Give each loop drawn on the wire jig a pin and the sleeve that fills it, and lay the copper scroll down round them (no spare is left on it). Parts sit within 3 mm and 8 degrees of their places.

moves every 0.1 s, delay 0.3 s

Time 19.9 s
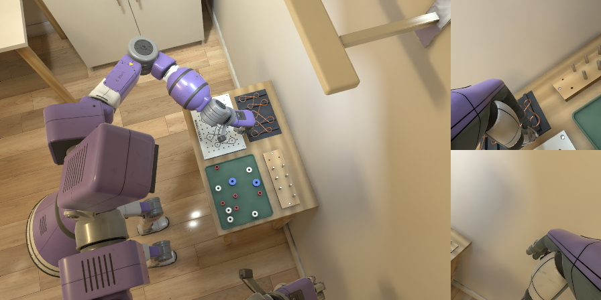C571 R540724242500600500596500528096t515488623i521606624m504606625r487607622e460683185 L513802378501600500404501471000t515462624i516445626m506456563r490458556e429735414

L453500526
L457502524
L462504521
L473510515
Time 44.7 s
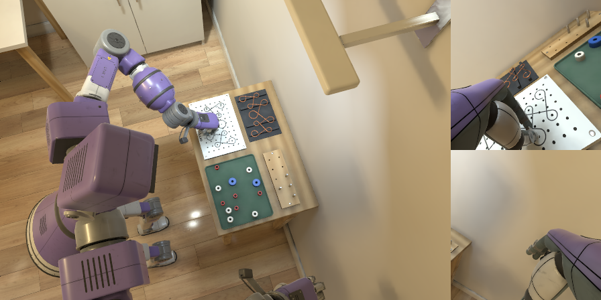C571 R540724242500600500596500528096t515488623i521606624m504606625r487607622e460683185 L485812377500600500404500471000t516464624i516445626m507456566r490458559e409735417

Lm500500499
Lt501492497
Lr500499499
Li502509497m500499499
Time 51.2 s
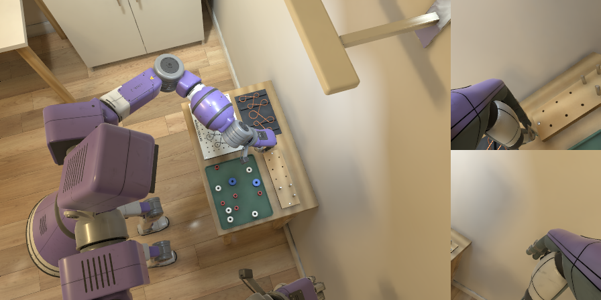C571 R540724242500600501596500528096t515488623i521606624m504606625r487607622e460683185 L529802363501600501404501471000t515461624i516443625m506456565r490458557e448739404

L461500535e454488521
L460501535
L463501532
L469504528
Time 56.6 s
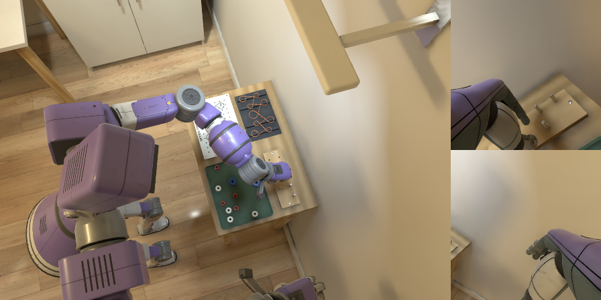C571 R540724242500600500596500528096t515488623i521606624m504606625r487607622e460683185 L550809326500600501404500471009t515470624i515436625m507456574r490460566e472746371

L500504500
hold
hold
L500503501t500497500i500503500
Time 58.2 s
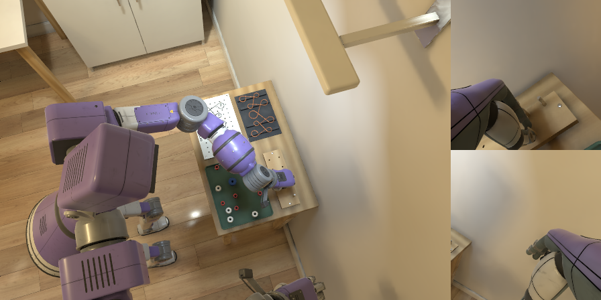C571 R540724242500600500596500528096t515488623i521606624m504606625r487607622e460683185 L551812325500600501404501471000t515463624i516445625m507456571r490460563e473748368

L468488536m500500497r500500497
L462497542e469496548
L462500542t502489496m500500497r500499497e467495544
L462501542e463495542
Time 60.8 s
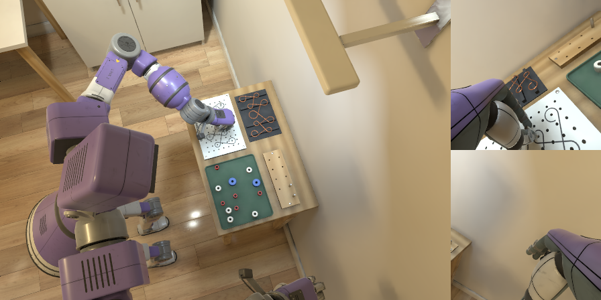C571 R540724242500600500596500528096t515488623i521606624m504606625r487607622e460683185 L500812381500600501404501471000t515462624i517445625m507455563r490457556e418738416

hold
L499501500
L499503500500500499500
L499504500500500498500
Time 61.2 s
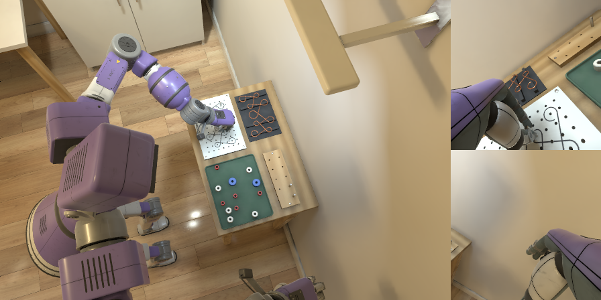C571 R540724242500600500596500528096t515488623i521606624m504606625r487607622e460683185 L500813381500600501404501471000t515462624i517445625m507455563r490457556e418738416

L499503500501500498500
L499502500
L500501500500500499500
hold
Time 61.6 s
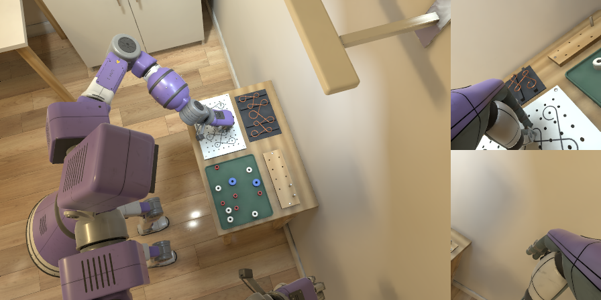C571 R540724242500600500596500528096t515488623i521606624m504606625r487607622e460683185 L499814381502600501404503471000t515462624i517445625m507455563r490457556e418739416

hold
Lt502492498i501509497
L500501500t500497499i500503499
Lt500501500i500499500
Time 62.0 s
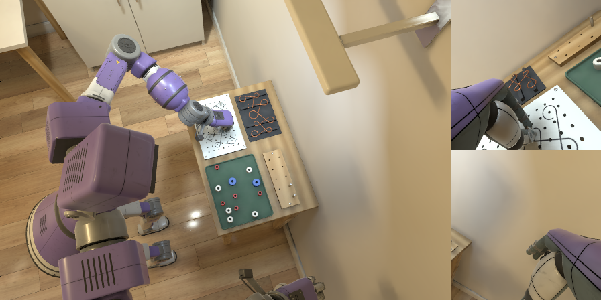C571 R540724242500600500596500528096t515488623i521606624m504606625r487607622e460683185 L499815381503600501404503471000t515462624i517445625m507455563r490457556e417739416

Lt500501500i500499500
Lt500502500i500498500
L500498500t500502500i500498500
L500489499t500505500i499493500m500500502r500501502
L503479497i499494500r500501505
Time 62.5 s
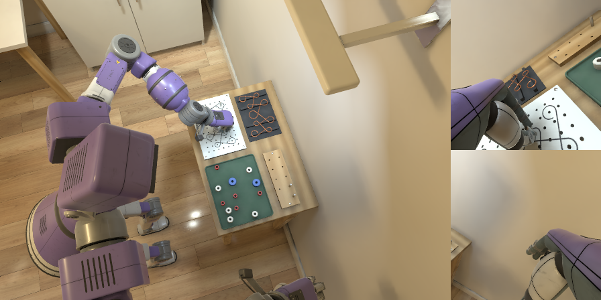C571 R540724242500600500596500528096t515488623i521606624m504606625r487607622e460683185 L499815381503600501404503471000t515464624i516443626m507455563r490457556e417739416

L517480485m500501507r500501505e519496497
L532487473t500502500m500503506r500501506e539503490
L541494464500500501500m499501507r500501505
L544498461m499500505r500501504
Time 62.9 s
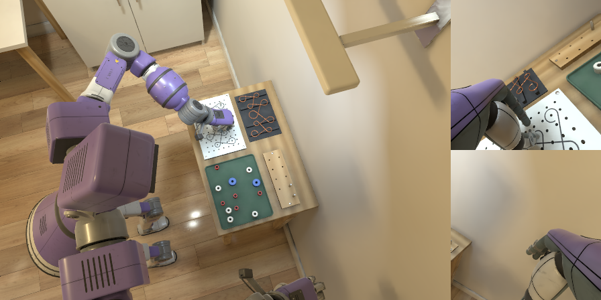C571 R540724242500600500596500528096t515488623i521606624m504606625r487607622e460683185 L500809380503600501404504471008t515469624i516437626m507455565r490458559e420737416

L544499461
L543499462500500500500m500500502r500500501e548508470
L543500462r500500501e546505467
L543500462500500501500e543504463
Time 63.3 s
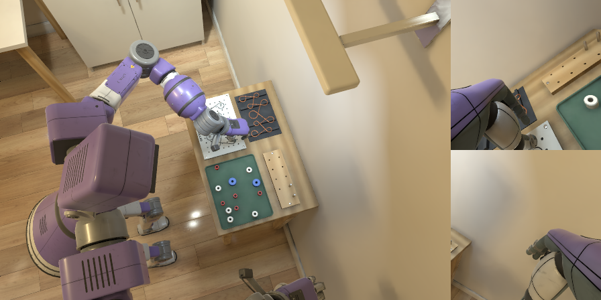C571 R540724242500600500596500528096t515488623i521606624m504606625r487607622e460683185 L518807365502600501404502471009t515470624i515436626m506457573r490460565e441742407

L543500462e540504459
L542500463e536503458
L542500463e533503454
L543500462e531502449
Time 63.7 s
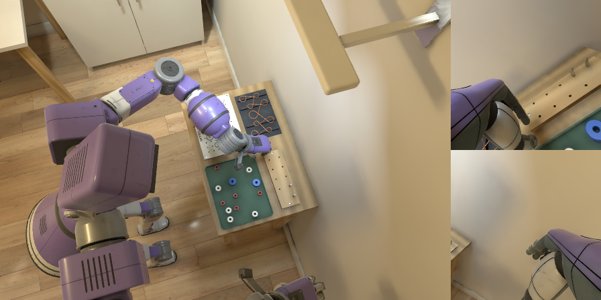C571 R540724242500600500596500528096t515488623i521606624m504606625r487607622e460683185 L538807347500600501404501471009t515470624i515436626m506457574r490460566e460744391

L539502467499500500500e525501451
L532507472e519502455
L520513483
L508518494
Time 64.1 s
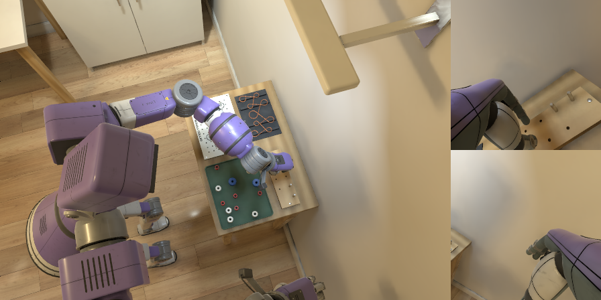C571 R540724242500600500596500528096t515488623i521606624m504606625r487607622e460683185 L554807334500600501404500471009t515470624i515436626m506457574r490460566e473744371

L502515500
hold
L500501500
hold
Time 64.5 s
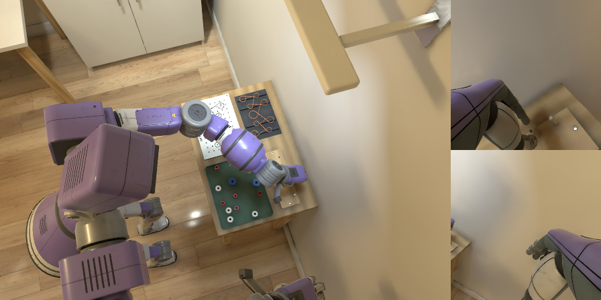C571 R540724242500600500596500528096t515488623i521606624m504606625r487607622e460683185 L561813328499600500404499471009t515470624i515436626m506457574r490460566e476747361

hold
hold
L500502500t500496500i500506500
L500504500
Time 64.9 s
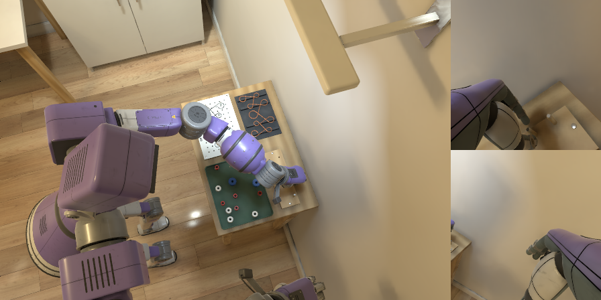C571 R540724242500600500596500528096t515488623i521606624m504606625r487607622e460683185 L561813328500600500404500471009t515470624i515436626m506457574r490460566e476747361

L500504500t500496500i500506500
Lt500496500i501506500
Lt500496500i501506500
Lt500496500i501506499
Lt500499499
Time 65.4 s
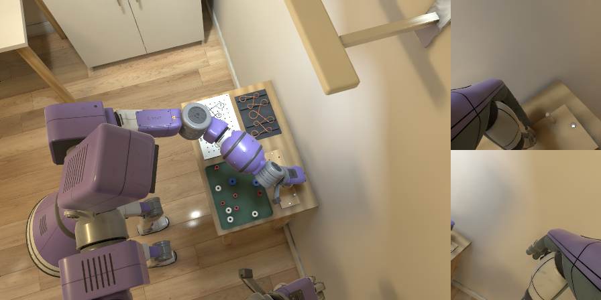C571 R540724242500600500596500528096t515488623i521606624m504606625r487607622e460683185 L561815328500600500404500471001t515466624i516443626m506457574r490460566e476748361

L500499500t501494498i501508497m500500499r500500499
L500494500t501489496i502511496m500500497r500500497
L499487500t501487496i502511496
L497478502m500500497r500500497
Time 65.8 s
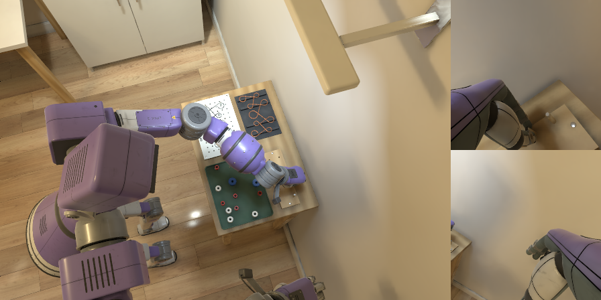C571 R540724242500600500596500528096t515488623i521606624m504606625r487607622e460683185 L561815327500600500404500471000t515465624i516446626m506457574r490460566e476748361

L492473505m500500497r500500497
L479476514m500500497
L465486522t502489497m500500497r500500497e483492545
L457494527
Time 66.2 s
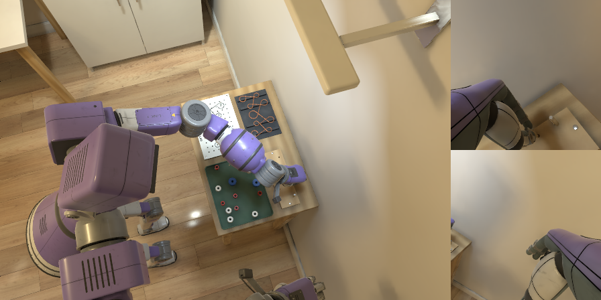C571 R540724242500600500596500528096t515488623i521606624m504606625r487607622e460683185 L560806328500600500404500471000t515464624i517446626m506457570r490460562e475744366

L454498528m500500497r500499497
L454501528
L455501528m500500497r500499498
L454502529e466496536
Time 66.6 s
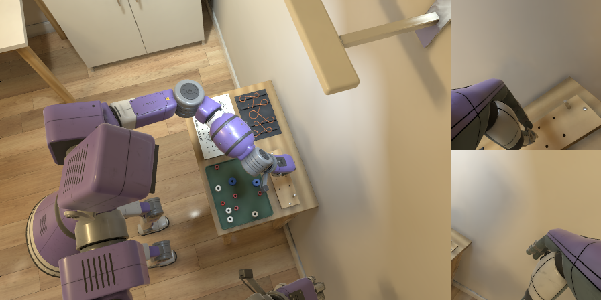C571 R540724242500600500596500528096t515488623i521606624m504606625r487607622e460683185 L546802337501600500404501471000t515464624i517446626m506457567r490460559e466743385

L455501528t503489496m500499498r500499499e465494533
L455501528e462494531
L455501527e460494528
L455501528e457493526
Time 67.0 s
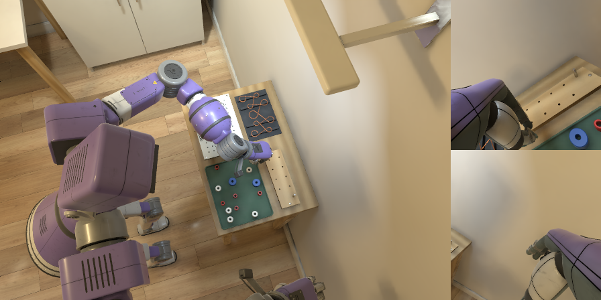C571 R540724242500600500596500528096t515488623i521606624m504606625r487607622e460683185 L524802350501600500404501471000t515464624i517446626m506456564r490458557e451742400

L455501527e455492523
L459502525e456492519
L466504521e462492514
L476511515
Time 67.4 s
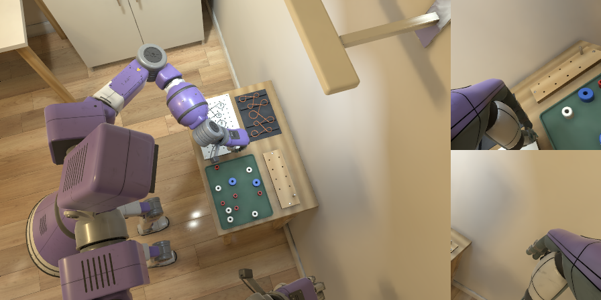C571 R540724242500600500596500528096t515488623i521606624m504606625r487607622e460683185 L507803360501600500404501471000t515464624i517446626m506456563r490458556e432739412

L485517510
L492520505
L498519501
L500512500
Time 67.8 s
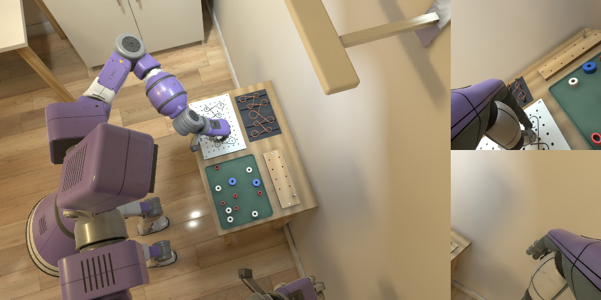C571 R540724242500600500596500528096t515488623i521606624m504606625r487607622e460683185 L493807369500600500404500471000t515464624i517446626m506456563r490458556e420737416

hold
hold
L501501500
L501502500
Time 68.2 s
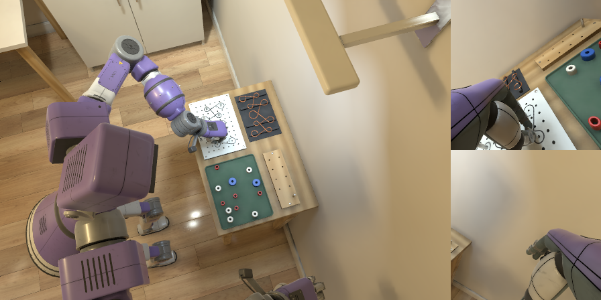C571 R540724242500600500596500528096t515488623i521606624m504606625r487607622e460683185 L493812369500600500404500471000t515464624i517446626m506456563r490458556e420740415

L501503500
L500504500
hold
hold
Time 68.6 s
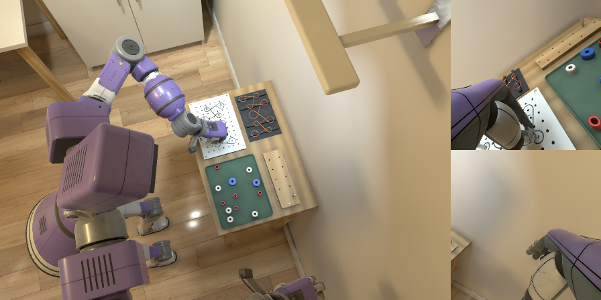C571 R540724242500600500596500528096t515488623i521606624m504606625r487607622e460683185 L493812369500600500404500471000t515464624i517446626m506456563r490458556e420740415

hold
L500502500501500499500
L500503500501500498500
L499504499
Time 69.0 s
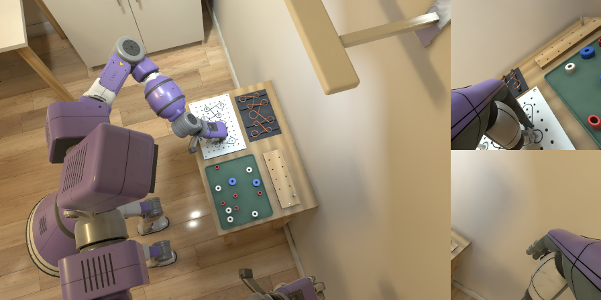C571 R540724242500600500596500528096t515488623i521606624m504606625r487607622e460683185 L493813369500600500404500471000t516464624i517446626m506456563r490458556e420740415

L499503500500500498500
hold
hold
hold
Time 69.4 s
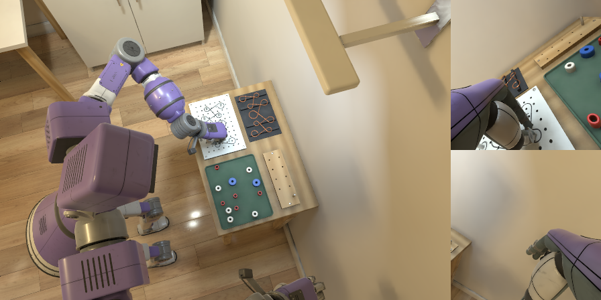C571 R540724242500600500596500528096t515488623i521606624m504606625r487607622e460683185 L493815369503600501404503471000t516464624i517446626m506456563r490458556e420741415

L500501500t501494498i500506498
Lt500501500i500501500
Li500499500
Lt500501500i500499500
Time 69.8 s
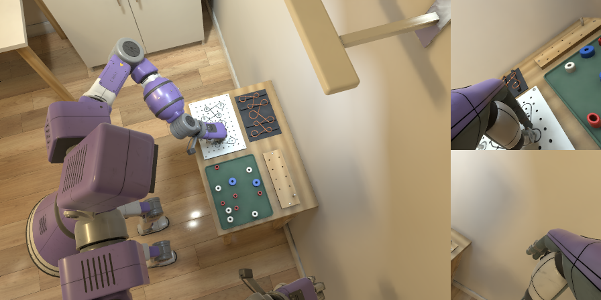C571 R540724242500600500596500528096t515488623i521606624m504606625r487607622e460683185 L493815369503600501404503471000t515464624i517446626m506456563r490458556e419742415

Lt500502500i500498500
L500499500t500503500i500497500
L500490499t500506500i499491499m500500503r500501503
L503481498i499492499m500501504r500501505
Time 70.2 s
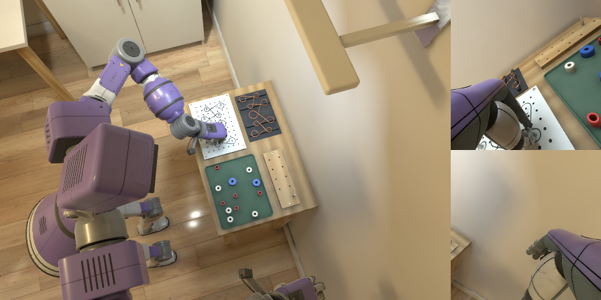C571 R540724242500600500596500528096t515488623i521606624m504606625r487607622e460683185 L493815369503600501404503471002t515466624i516444626m506456563r490458556e420742415

L516481489t500502500m500501508r500501505
L530486478i499498500r500501506e536502490
L541492471500500501500m500499504e549506482
L544497469i500501500m500500502r500501503e550509477
